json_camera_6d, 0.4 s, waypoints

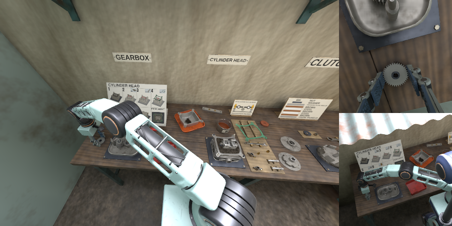R -457 176 743, -8 68 73, -7 72 -69, 52. Base. Camera 685, 0 -69 -73
{"arm": {"position": [-0.457, 0.176, 0.743], "rotation": [0.994, 0.105, 0.016, -0.065, 0.724, -0.687], "gripper": 0.052}, "base": [0.000, 0.000, 0.000]}

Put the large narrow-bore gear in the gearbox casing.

{"arm": {"position": [-0.441, 0.123, 0.682], "rotation": [0.994, 0.105, 0.016, -0.065, 0.724, -0.687], "gripper": 0.043}, "base": [0.000, 0.000, 0.000]}
